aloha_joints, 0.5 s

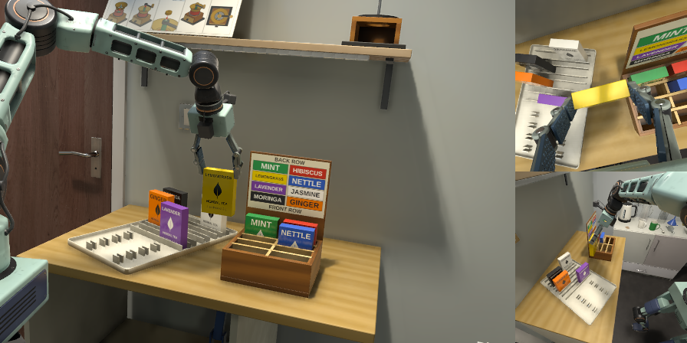R joints -10 42 -77 97 -112 -64 -69, 513 -356 254, 44 -13 -89, -26 -97 1, 86. Torso joints 374. Base. Camera -654 -468 503, 98 1 -21, 3 -100 8
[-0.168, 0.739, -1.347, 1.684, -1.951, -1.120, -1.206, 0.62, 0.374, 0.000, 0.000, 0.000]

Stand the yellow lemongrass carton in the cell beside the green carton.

[0.154, 0.824, -1.239, 1.571, -1.877, -1.197, -1.389, 0.60, 0.374, 0.000, 0.000, 0.000]
